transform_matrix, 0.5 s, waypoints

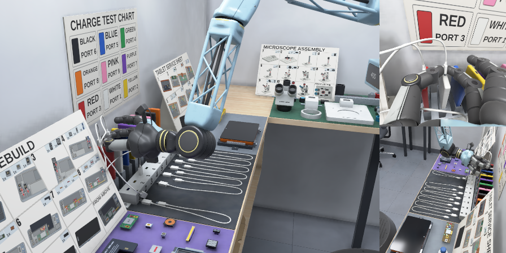R 942 112 167, 92 -37 -14, -37 -93 3, 0, tips 0 -8 173, 30 65 178, 0 15 178, -30 64 178. Base. Camera 640 1054 574, 7 -93 -36, -100 -8 1
matrix: 0.142 -0.368 0.919 0.942 -0.029 -0.930 -0.367 0.112 0.989 0.026 -0.142 0.167; gripper: 0.000; thumb: 0.000 -0.008 0.173; index: 0.030 0.065 0.178; middle: 0.000 0.015 0.178; ring: -0.030 0.064 0.178
base: 0.000 0.000 0.000

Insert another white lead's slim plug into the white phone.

matrix: 0.142 -0.368 0.919 0.941 -0.028 -0.930 -0.368 0.112 0.989 0.026 -0.143 0.184; thumb: 0.000 0.007 0.165; middle: 0.000 -0.005 0.169
